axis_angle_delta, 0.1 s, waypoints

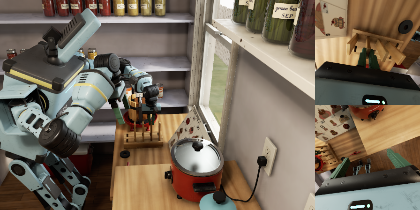R 443 -234 490, 26 0 -97, 0 -100 0, 110. L 503 248 162, 0 -1 -100, -99 -17 0, 9. Base. Camera 638 -1146 1004, -6 89 -46, 100 8 1

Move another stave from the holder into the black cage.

right position: -0.1 0.1 0.1; rotation: -0.91 0.41 0.03 0.1
left position: 0.0 0.0 4.0; rotation: -0.49 0.68 -0.54 0.5; gripper: 0.0
base: 0.0 0.0 0.0
